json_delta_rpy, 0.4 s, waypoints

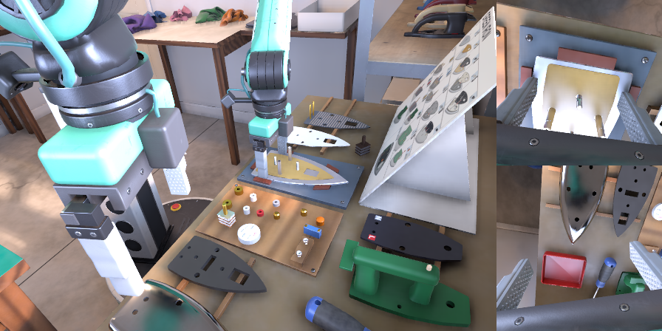R 384 -601 1041, 0 0 -100, 0 100 0, 110. L 435 -192 826, -2 0 -100, 33 94 0, 91. Base. Camera 528 -794 1254, -20 79 -58, 98 17 -11

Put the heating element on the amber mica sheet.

{"right": {"position": {"x": 0.1, "y": 0.2, "z": 0.1}, "rotation": {"roll": 0.0, "pitch": -0.1, "yaw": 0.0}}, "left": {"position": {"x": 3.3, "y": 6.4, "z": 35.0}}}
